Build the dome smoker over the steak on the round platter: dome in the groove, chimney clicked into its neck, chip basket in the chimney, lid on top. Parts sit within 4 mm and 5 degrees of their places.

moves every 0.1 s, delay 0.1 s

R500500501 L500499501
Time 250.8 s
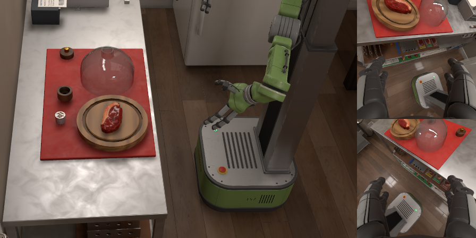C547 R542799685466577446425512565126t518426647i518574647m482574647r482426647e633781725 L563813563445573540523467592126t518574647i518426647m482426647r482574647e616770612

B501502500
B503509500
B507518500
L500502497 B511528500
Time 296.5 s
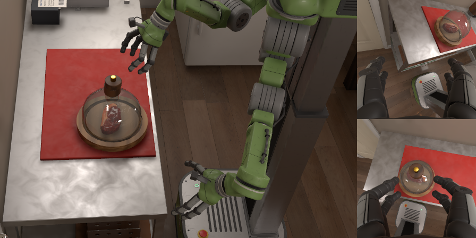C547 R492781573453587483466500594071t518457646i518544646m482543646r482456646e574765625 L537813475445573540523467592126t518574647i518426647m482426647r482574647e591769525

done
